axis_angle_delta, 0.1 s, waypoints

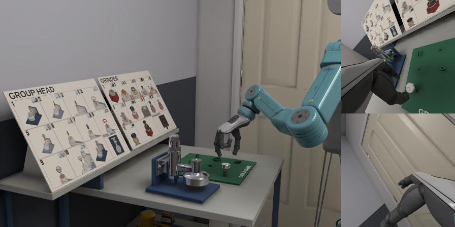R 311 -464 362, 94 33 -1, 32 -89 32, 96, tips 15 -12 123, 21 106 124, 4 106 125. L 367 405 99, 0 0 -100, -50 -87 0, 27, tips 15 -17 124, 15 -76 125, 6 -43 74. Base. Camera -304 1555 485, 62 -76 -19, -78 -63 1

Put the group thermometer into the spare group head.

right position: 0.0 0.0 0.0
left position: 0.3 -0.2 -1.9; rotation: 0.29 0.25 -0.92 0.6; gripper: 2.7; thumb: 0.1 0.0 0.0; index: 0.0 -0.1 0.0; middle: 0.0 0.0 0.0
base: 0.0 0.0 0.0
